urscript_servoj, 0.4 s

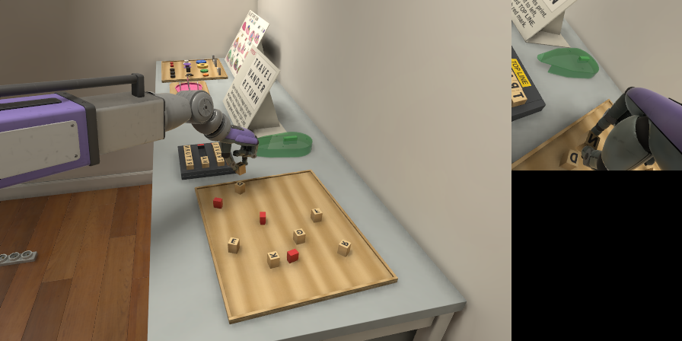R joints -17 81 114 -13 -40 19, 737 202 911, 9 0 -100, 99 9 9, 1, tips 15 32 122, 16 63 122, 7 33 73, -8 29 67, -17 31 59. Torso joints 696. Base. Camera 329 -473 1385, 47 70 -53, 83 -55 1
servoj([-0.3044, 1.4115, 0.114, -0.2290, -0.7025, 0.3372])
rq_move(253)
set_thumb([0.015, 0.032, 0.122])
set_index([0.016, 0.063, 0.122])
set_middle([0.007, 0.033, 0.073])
set_ring([-0.008, 0.029, 0.067])
set_little([-0.017, 0.031, 0.059])
set_torso([0.696])
set_base([0.000, 0.000, 0.0000])

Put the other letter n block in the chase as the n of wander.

servoj([-0.5655, 1.4003, 0.155, -0.7275, -0.8915, 1.0956])
rq_move(255)
set_thumb([0.016, 0.039, 0.120])
set_index([0.016, 0.057, 0.121])
set_ring([-0.008, 0.029, 0.065])
set_base([0.000, 0.000, 0.0001])
